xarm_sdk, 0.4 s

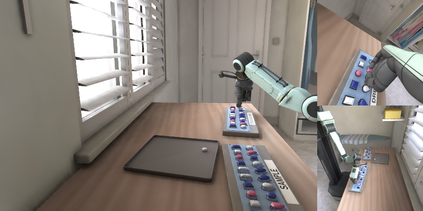R 507 -388 50, 1 1 -100, -13 -99 -1, 3, tips 22 39 129, 24 69 131, 8 53 80, -13 50 71. Base. Camera 534 831 333, 31 -93 -22, -95 -31 -3
arm.set_servo_cartesian([507.0, -387.7, 50.1, -179.6, -0.3, -7.5])
arm.set_gripper_position(21)
arm.move_thumb(22.3, 38.6, 129.2)
arm.move_index(24.3, 68.6, 131.0)
arm.move_middle(8.4, 52.6, 80.4)
arm.move_ring(-13.4, 50.5, 71.1)
base.move(0.0, 0.0, 0.0)

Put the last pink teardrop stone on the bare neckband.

arm.set_servo_cartesian([500.9, -403.3, 47.7, -179.8, -0.2, -14.4])
arm.set_gripper_position(4)
arm.move_thumb(22.7, 41.8, 127.7)
arm.move_index(25.4, 65.5, 129.7)
arm.move_middle(8.4, 52.6, 80.3)
arm.move_ring(-13.4, 50.0, 71.6)
